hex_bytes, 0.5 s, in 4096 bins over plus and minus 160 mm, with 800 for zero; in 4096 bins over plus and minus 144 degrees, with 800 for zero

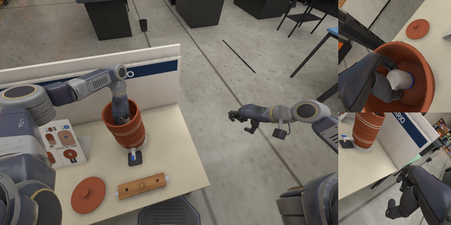R 297 524 307, -7 100 2, -72 -7 69, 29, tips 16 16 107, 16 78 108, 6 43 74, -10 40 66, -21 39 60. L -239 597 402, 0 99 17, 1 -17 99, 50, tips 13 -13 124, 24 -78 125, 6 -78 125, -10 -43 56, -22 -42 51. Base. Head 0 54. Camera 886, 0 81 58, 100 0 0

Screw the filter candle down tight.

802804800800800800B1E8008008008008008008008008008008008008008008007F58078087FD8914E06298108238018027C08008017C880E80383985080280E853800800800800800
